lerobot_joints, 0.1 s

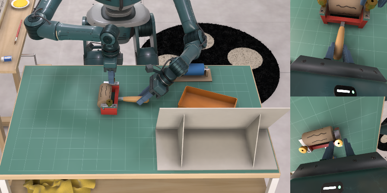R joints 82 24 -81 95 -97 96 -12, 461 -64 73, 1 0 -100, -99 15 -1, 32. L joints 44 17 -31 78 -108 85 -70, 540 43 19, 4 -70 -72, -97 13 -18, 25. Torso joints 343. Base. Camera 1904 -114 1344, -72 9 -69, 11 99 2
{"right_j1.pos": 82.0, "right_j2.pos": 23.9, "right_j3.pos": -81.0, "right_j4.pos": 94.9, "right_j5.pos": -97.2, "right_j6.pos": 96.4, "right_j7.pos": -11.6, "right_grip.pos": 29, "left_j1.pos": 43.7, "left_j2.pos": 16.7, "left_j3.pos": -31.1, "left_j4.pos": 78.4, "left_j5.pos": -108.2, "left_j6.pos": 84.9, "left_j7.pos": -70.1, "left_grip.pos": 23, "t1.pos": 343.0, "forward.pos": 0.0, "left.pos": 0.0, "turn_left.pos": 0.0}

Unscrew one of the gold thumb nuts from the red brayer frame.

{"right_j1.pos": 81.2, "right_j2.pos": 23.8, "right_j3.pos": -80.0, "right_j4.pos": 95.0, "right_j5.pos": -98.0, "right_j6.pos": 97.2, "right_j7.pos": 16.7, "right_grip.pos": 29, "left_j1.pos": 43.9, "left_j2.pos": 16.7, "left_j3.pos": -31.2, "left_j4.pos": 78.1, "left_j5.pos": -108.3, "left_j6.pos": 85.2, "left_j7.pos": -70.3, "left_grip.pos": 0, "t1.pos": 343.0, "forward.pos": 0.1, "left.pos": 0.0, "turn_left.pos": 0.0}
